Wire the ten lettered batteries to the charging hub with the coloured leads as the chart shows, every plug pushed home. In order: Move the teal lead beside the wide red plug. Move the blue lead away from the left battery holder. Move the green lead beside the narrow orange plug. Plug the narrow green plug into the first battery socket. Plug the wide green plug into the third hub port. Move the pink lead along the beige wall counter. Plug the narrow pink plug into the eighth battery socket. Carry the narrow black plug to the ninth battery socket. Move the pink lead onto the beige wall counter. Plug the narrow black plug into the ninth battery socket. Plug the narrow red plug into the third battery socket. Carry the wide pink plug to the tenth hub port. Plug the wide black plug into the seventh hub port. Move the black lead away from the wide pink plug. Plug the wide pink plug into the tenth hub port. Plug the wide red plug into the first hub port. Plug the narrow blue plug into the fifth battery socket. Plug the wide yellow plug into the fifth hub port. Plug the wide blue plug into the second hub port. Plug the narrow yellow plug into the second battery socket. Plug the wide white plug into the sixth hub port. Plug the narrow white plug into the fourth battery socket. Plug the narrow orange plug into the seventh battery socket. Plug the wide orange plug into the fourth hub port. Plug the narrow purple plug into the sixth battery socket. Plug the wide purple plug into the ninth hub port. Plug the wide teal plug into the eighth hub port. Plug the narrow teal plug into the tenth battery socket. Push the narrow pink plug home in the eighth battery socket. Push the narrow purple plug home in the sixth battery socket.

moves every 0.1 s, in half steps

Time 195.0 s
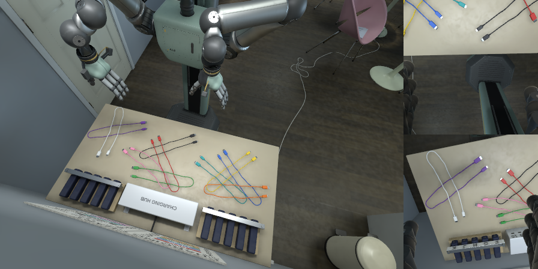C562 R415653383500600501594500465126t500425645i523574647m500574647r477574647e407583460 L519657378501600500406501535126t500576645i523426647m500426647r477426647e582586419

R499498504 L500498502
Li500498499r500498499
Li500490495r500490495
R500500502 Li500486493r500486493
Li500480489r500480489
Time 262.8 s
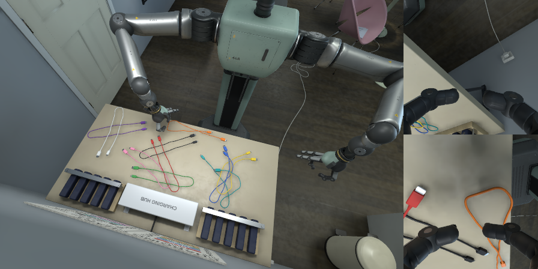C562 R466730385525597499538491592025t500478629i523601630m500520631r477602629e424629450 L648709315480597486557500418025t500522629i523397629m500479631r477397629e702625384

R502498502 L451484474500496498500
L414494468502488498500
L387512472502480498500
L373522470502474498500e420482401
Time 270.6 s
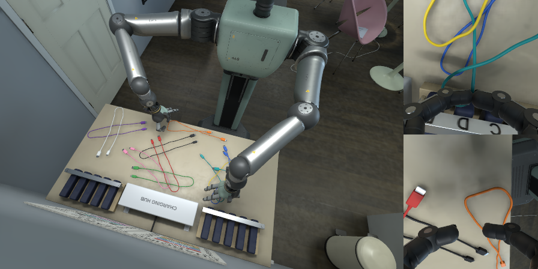C562 R465730385526597499538491592025t500478629i523601630m500520631r477602629e424629450 L541722288497599490599502489000t500510629i523413641m500495631r477410639e597631341

L472452514500506500500e470470510
L471452516500508500500i500499499e470466512
L469450515500512500500r500496497e468466511
L467450517500516500500
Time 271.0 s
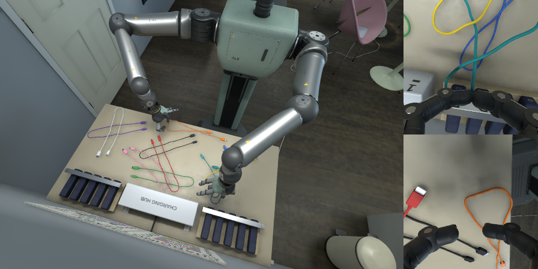C562 R465730385526597499538491592025t500478629i523601630m500520631r477602629e424629450 L533712291497599490598501483000t500510629i523413640m500495631r477410639e592623343

L467448517500516500500
L465446517500516500500r500496497e465464519
L467450515500516500500
L482468511500510500500
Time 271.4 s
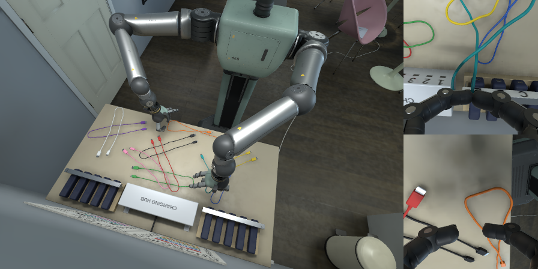C562 R465730385526597499538491592025t500478629i523601630m500520631r477602629e424629450 L525701294496599490596501471000t500510629i523412640m500495631r477409638e586616346

hold
hold
hold
hold
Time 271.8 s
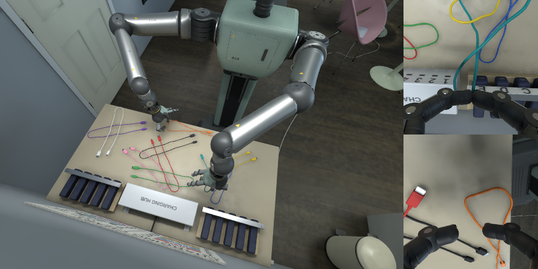C562 R466730385526597499538491592025t500478629i523601630m500520631r477602629e424629450 L525700294495599490595501469000t500510629i523412640m500495631r477408638e585615347

hold
hold
L503498505
hold
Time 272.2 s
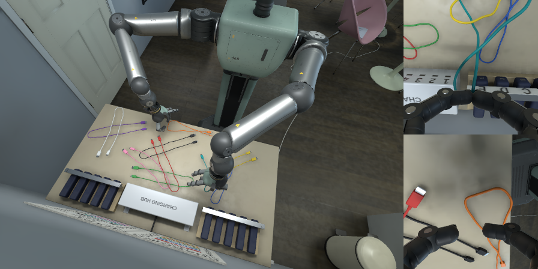C562 R465730385526597499538491592025t500478629i523601630m500520631r477602629e424629450 L524700295496599490595501469000t500510629i523412640m500495631r477408638e585615346

hold
L481486515500508500500
L459472530500516500500
L449466539500520500500
